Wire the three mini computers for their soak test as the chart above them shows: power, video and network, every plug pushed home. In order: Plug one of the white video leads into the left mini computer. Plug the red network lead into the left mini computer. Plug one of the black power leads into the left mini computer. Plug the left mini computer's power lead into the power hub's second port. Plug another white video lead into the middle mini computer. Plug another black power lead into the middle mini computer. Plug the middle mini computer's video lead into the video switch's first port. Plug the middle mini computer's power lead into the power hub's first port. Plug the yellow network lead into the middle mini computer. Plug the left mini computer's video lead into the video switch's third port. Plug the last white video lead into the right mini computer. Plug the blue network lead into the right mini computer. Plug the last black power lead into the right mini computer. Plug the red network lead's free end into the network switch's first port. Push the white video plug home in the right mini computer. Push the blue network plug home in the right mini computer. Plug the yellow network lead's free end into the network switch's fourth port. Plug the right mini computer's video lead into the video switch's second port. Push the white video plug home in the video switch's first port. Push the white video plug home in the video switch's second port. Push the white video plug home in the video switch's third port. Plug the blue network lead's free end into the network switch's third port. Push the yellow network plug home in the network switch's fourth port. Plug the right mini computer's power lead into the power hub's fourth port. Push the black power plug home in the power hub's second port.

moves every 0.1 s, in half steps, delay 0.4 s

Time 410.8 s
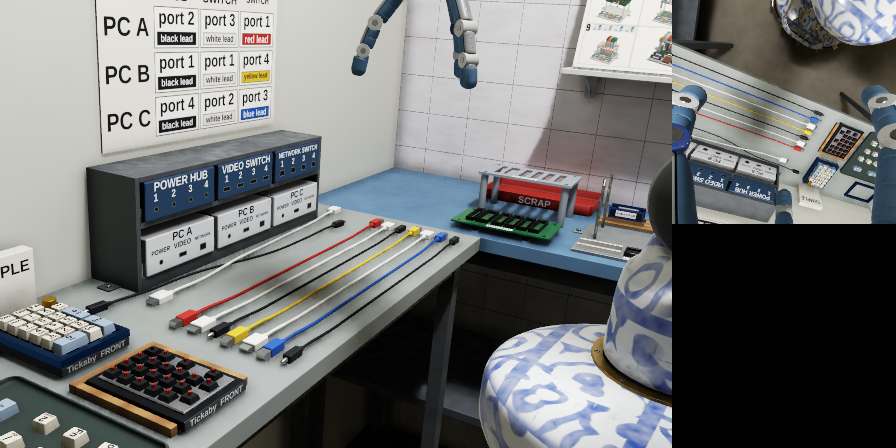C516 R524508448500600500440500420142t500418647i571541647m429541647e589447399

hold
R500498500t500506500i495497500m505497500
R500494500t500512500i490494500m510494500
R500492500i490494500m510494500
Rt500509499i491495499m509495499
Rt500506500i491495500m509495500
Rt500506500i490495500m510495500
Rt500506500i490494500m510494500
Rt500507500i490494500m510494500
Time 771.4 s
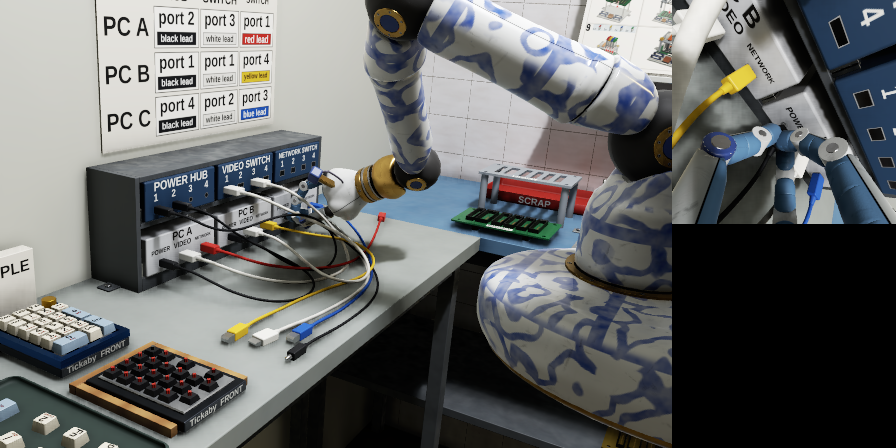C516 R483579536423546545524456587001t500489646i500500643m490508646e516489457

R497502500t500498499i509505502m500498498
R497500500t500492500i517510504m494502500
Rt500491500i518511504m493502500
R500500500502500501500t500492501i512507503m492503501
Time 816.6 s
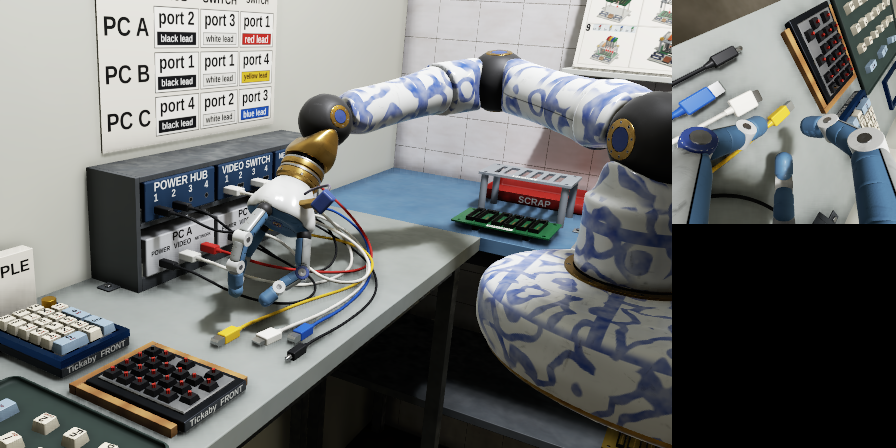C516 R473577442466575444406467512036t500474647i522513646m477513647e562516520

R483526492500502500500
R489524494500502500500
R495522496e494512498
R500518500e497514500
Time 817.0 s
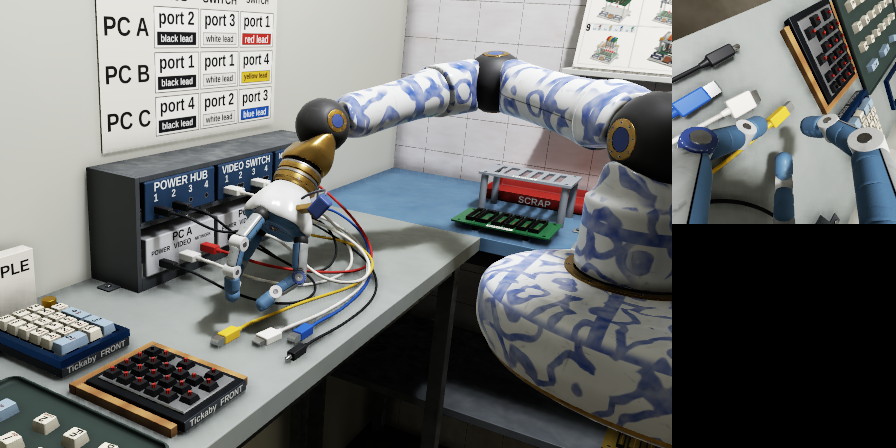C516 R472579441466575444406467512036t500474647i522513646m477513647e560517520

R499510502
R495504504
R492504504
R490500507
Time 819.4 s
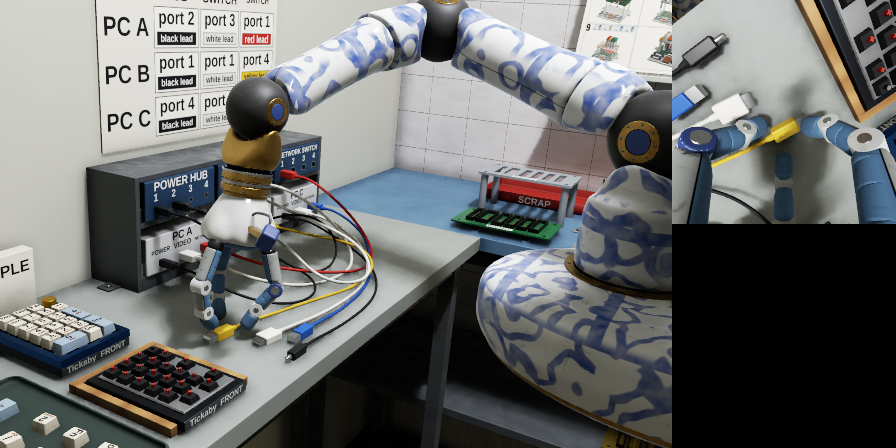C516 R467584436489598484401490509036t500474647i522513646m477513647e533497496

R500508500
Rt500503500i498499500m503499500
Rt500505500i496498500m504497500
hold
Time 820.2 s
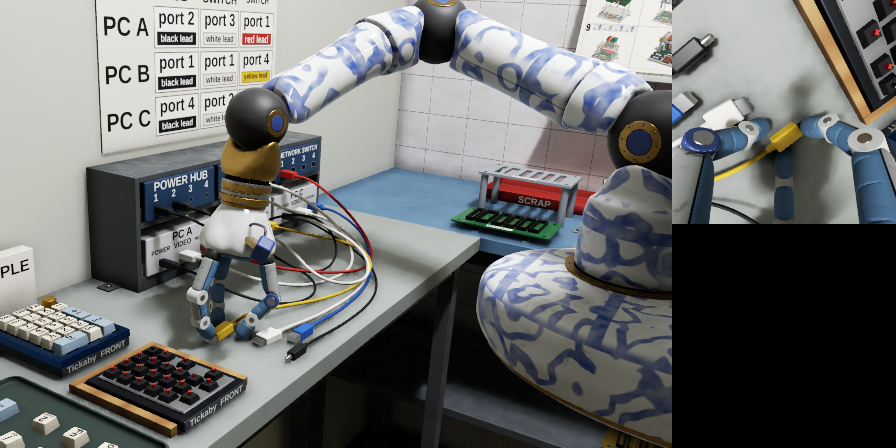C516 R467587435488598484401490512030t500479646i522513646m481511647e532498495

Rt500505500m504498500
Rt500505500m505497500
Rt500499500m500500499
Rt500503498i497498499m504497498
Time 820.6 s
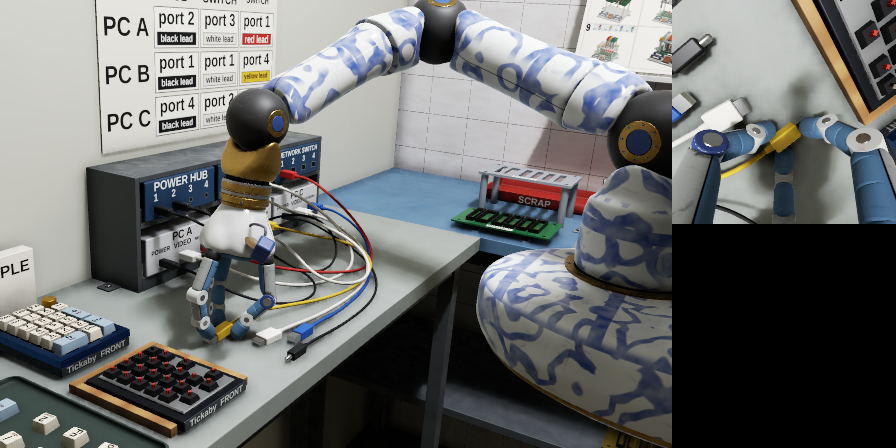C516 R467587435488598484401490512024t500483646i521512646m484509647e532498496

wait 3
R502500501488500509500e521514528
R503496502474500518500
R504496505468500523500
R504496505468500523500
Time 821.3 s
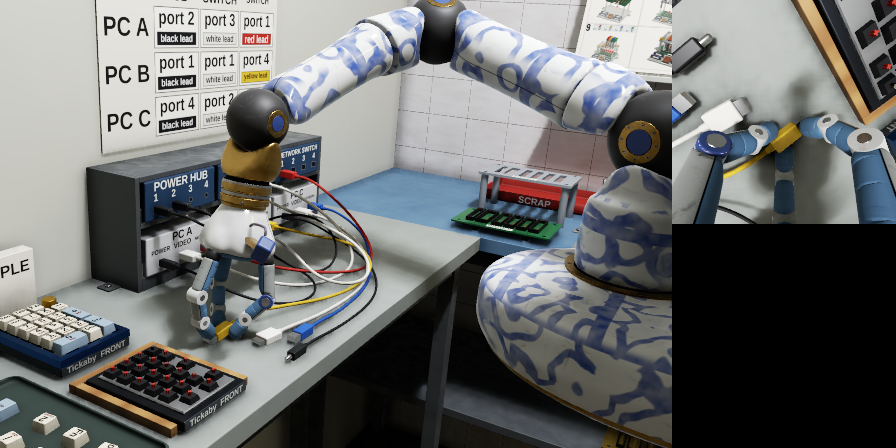C516 R467587435488598484401490512021t500485647i522513646m487508647e532498496

R504498505466500525500
R505500506466500525500e564566558
R505502506466500525500e566576552
R505500504466500525500e568586546
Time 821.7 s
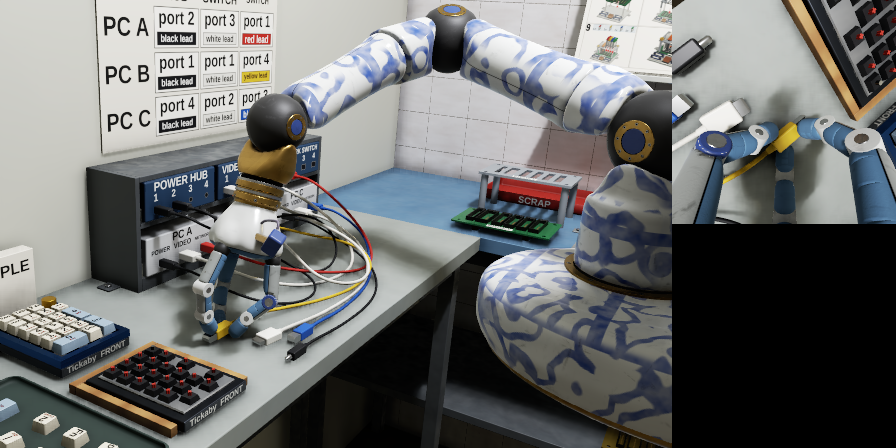C516 R467586436476592468403480514019t500485646i519511646m487509647e542503507

R505502504466500525500
R504502505466500525500
R502504504466500525500
R502502504468500523500m502496498
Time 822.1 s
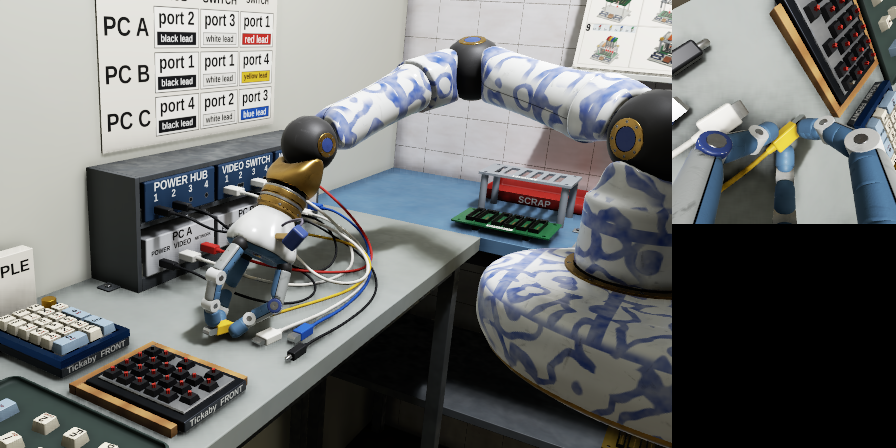C516 R467586436463578450407469520019t500485646i519511645m487509647e552513515

R502502501479500514500
hold
R500500500499500502500
hold
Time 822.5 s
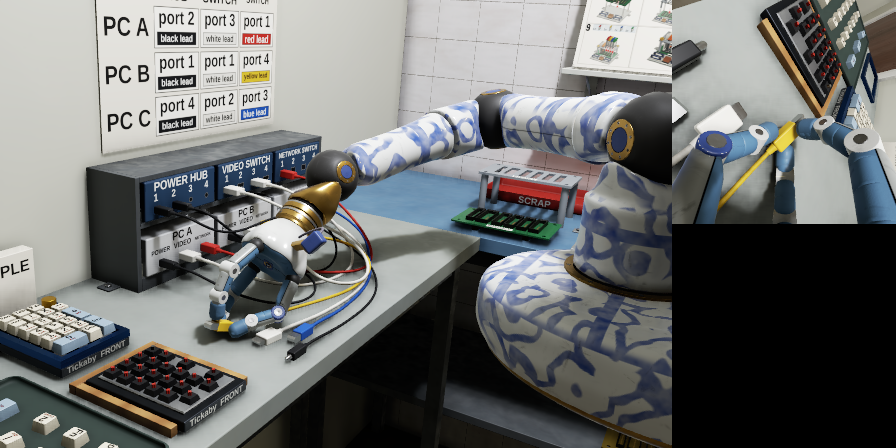C516 R468586437450554432414458530019t500485646i519511645m487509647e569541521

hold
Rt500504499i499499500m504495498
R500498500t500507497i494497497m508492495
R500496500t500509496i491495496m511491493
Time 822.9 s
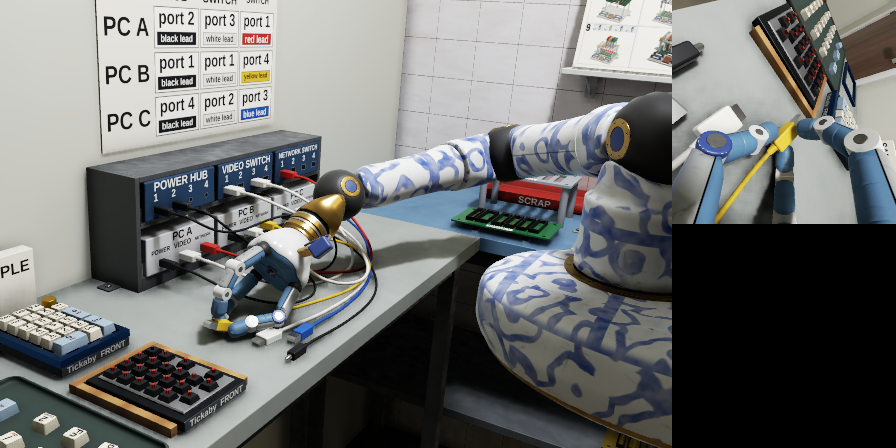C516 R468586437447547429416456533019t500485646i519511645m487508647e571545521

R501494498
R501492498t500509496m510490494
R500490500t500510495m511489493
R500490500t500512494i496497498m513487491
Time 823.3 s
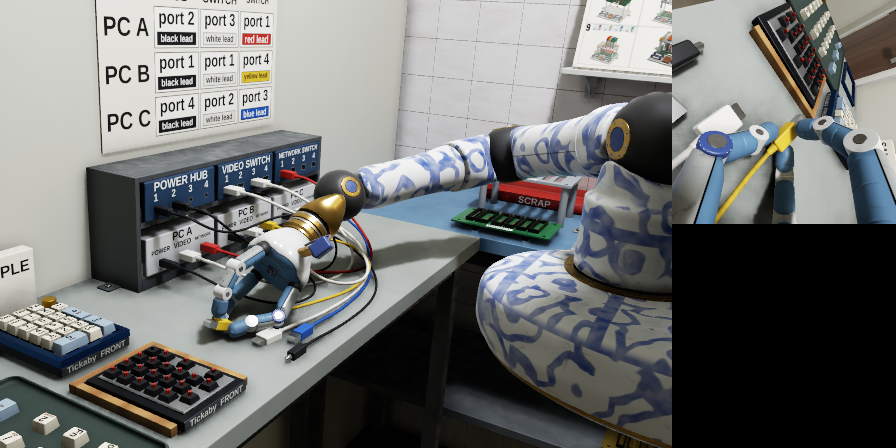C516 R468586437447547429416456533017t500486647i517510645m487508646e571545521

R500490500t500514493i494496497m516486489
Rm515485489
hold
Ri496498498
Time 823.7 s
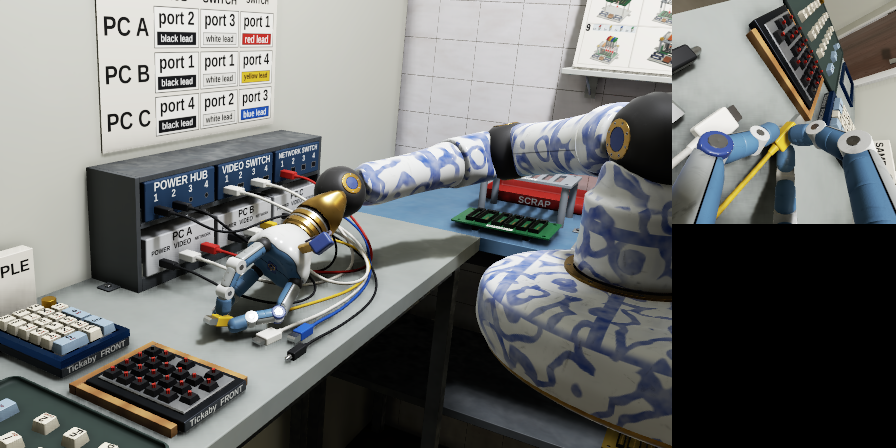C516 R468584437447547429416456533011t500487646i511507642m488509646e571544521

hold
R502494501500502500500i497499499m515484489
R502468507501512498500e504448511
R508440516502524497500e505378516
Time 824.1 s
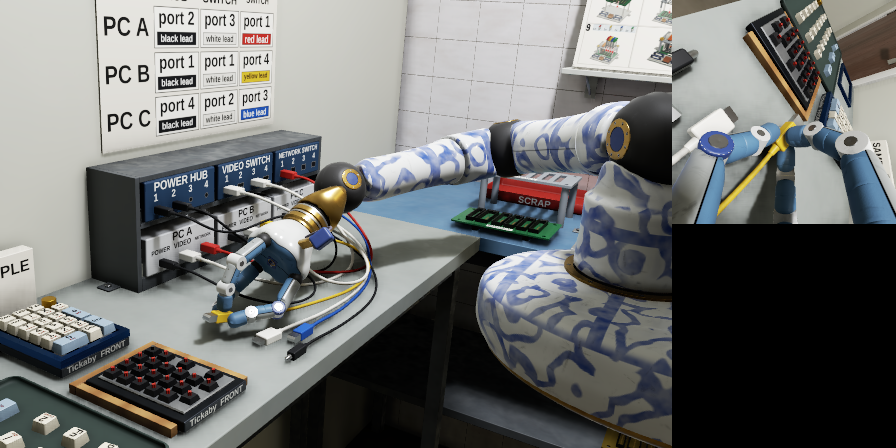C516 R468583437448547429416456532009t500487646i509505641m489509646e571543521

R518424536504534495500m514483489e520326513
R531422556504538495500e551352506
R539428572501538496500t500515492i496499498m515482487e585424507
R541442589501538496500t500517491i494497497m518480485e602476507
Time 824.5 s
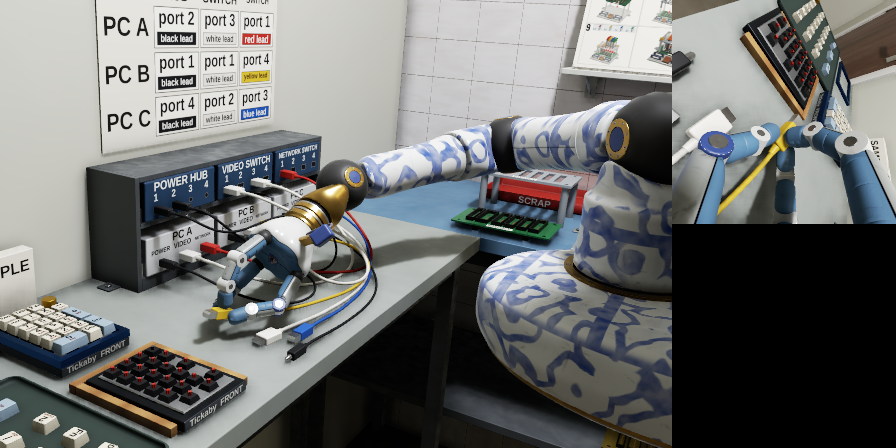C516 R468579438444548433418456537009t500487646i509505641m488508646e571531523

R541456599501536496500t500519489i492496495m520479483e603484500
R540466603501534496500t500520489i491496495m521479482e600474493
R540474606501532496500t500520488i492496495
R541480609501532496500i494497496m521478481
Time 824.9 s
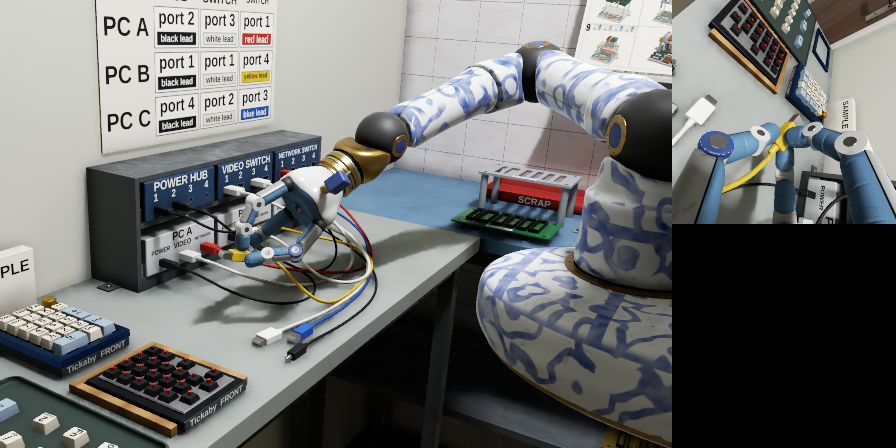C516 R474564451429551451430457557009t500487646i508505641m488508646e587511525

R541486609501530496500
R538490609499530494500
R537492611499530494500t499520488i495497497
R537496611501528496500t499518490i498499500m518479484
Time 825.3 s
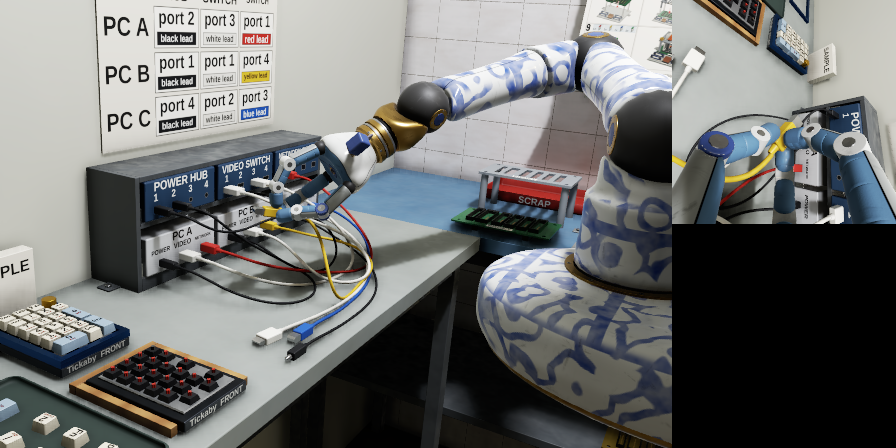C516 R481557470422554468442458570007t500487646i507504640m488508646e603506523

R537500611501528496500t499515492i502501502m515481487e547490478
R536502612501530496500t499515492i503502502e539496482
R533504613499532494500t499518490i501501501m517479485e529496484
R530506613499532494500t499520488i497498498m519478482e518496489
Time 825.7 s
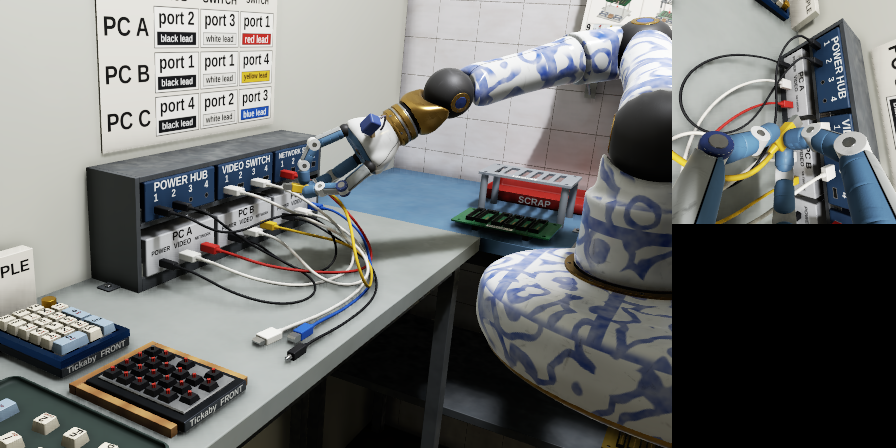C516 R491555497419557487459461582007t500487646i507504640m488507646e621499517

R526510615499534494500t499521487i494496496m522477480e506496495
R520512613499538494500t499521487e496500502
R511514608499542494500t499520488i495497497m520477481e483504510
R502516604499544492500t499520488i496498498e471514518
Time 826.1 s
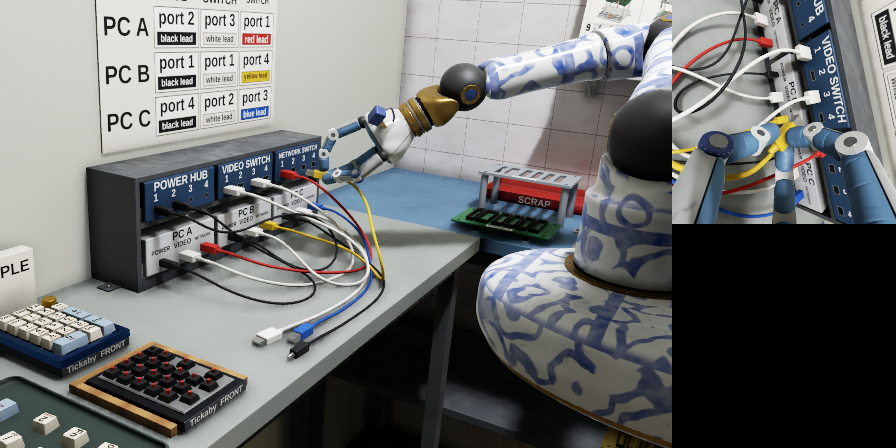C516 R498556520420559504476462590009t500487646i509506641m488507646e628499514

R487514583499536494500e463520522
R477512558500528497500
R481508528501516498500t499520488i497499499
hold
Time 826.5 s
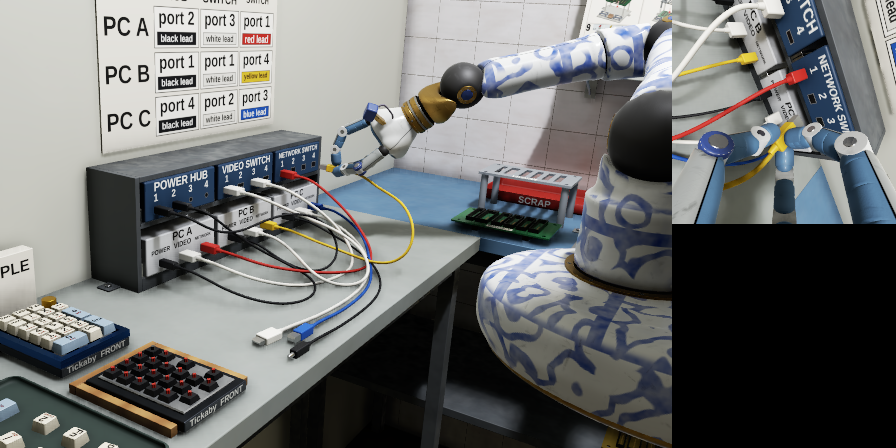C516 R502559544426563524500464593008t500487646i508505640m488507646e625500515

Rt499518490i500500501m518478483
Rt499514492i504502503m514482488
Rt499514492i505502503
Rt499516491i504502502m516481486
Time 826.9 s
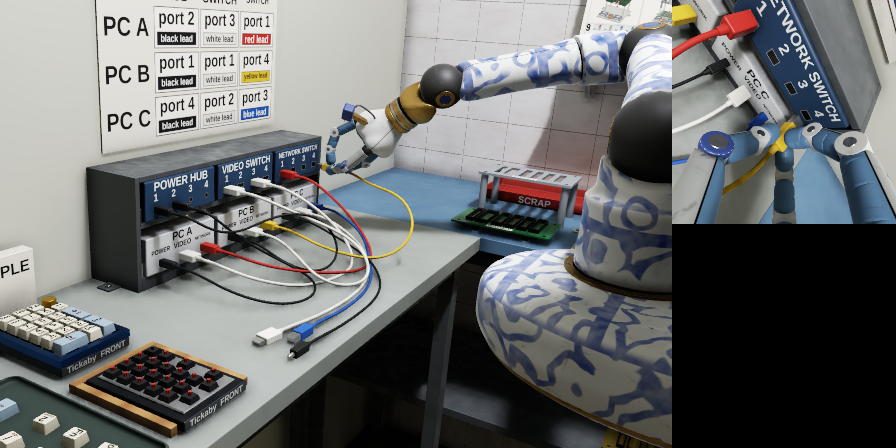C516 R499561555432565535514465592008t500487646i508505640m488507646e619502518

R498500499t499516491i501500500
Rt499515492i495497496m516485488
R498500499t499511495i498499499m512488492
Rt499510495i502501501m510487492
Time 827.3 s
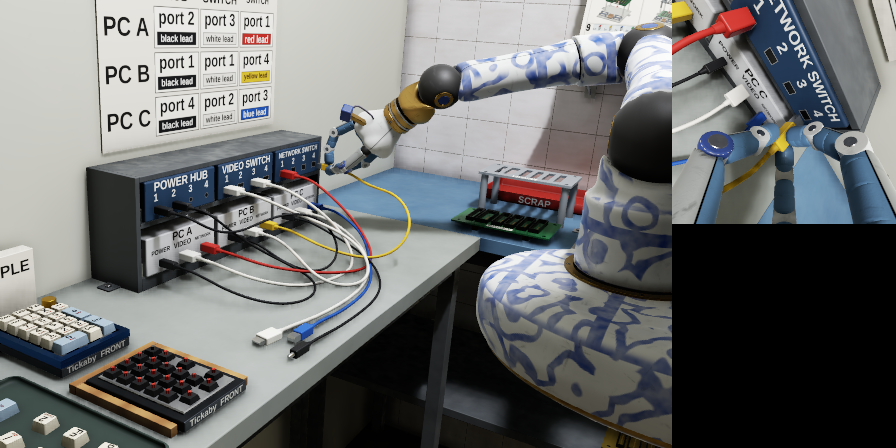C516 R499561555433565536515464592010t500487646i510506643m488508646e619503518

Rt499512493i502501501m512485490
Rt499514492i498499499m514483488
Rt499513493i495497497m514485490
Rt499511494i501500500m511486491
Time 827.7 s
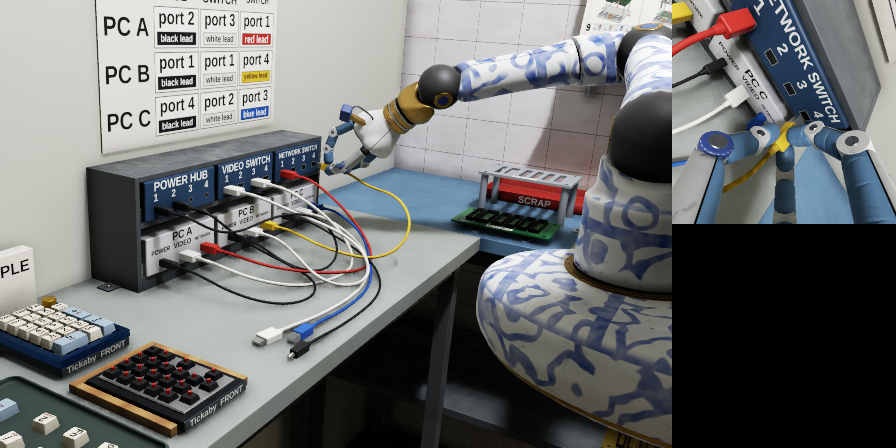C516 R499561555432565536515464592010t500487646i510505641m488508646e619503518

R499498504498500493500t499514493i498499499m514484489
R497498508495502486500t499515492i498499499m515483488
R496496509495502486500t499515492i497499499
R495498506496500489500t499515492m515482488
